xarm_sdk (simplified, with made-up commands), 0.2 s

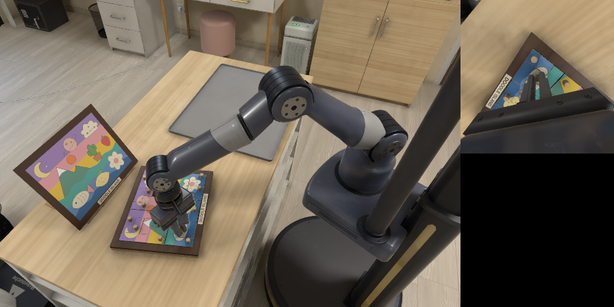R 330 518 840, -13 0 -99, -4 100 0, 10. Base. Camera -101 755 1645, 48 -49 -72, -72 -70 0
arm.set_servo_cartesian([329.8, 518.0, 840.4, 179.8, -7.7, -177.6])
arm.set_gripper_position(80)
base.move(0.0, 0.0, 0.0)

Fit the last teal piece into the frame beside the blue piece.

arm.set_servo_cartesian([329.4, 518.1, 838.6, 179.7, -7.6, -177.5])
arm.set_gripper_position(181)
base.move(0.1, -0.1, 0.0)
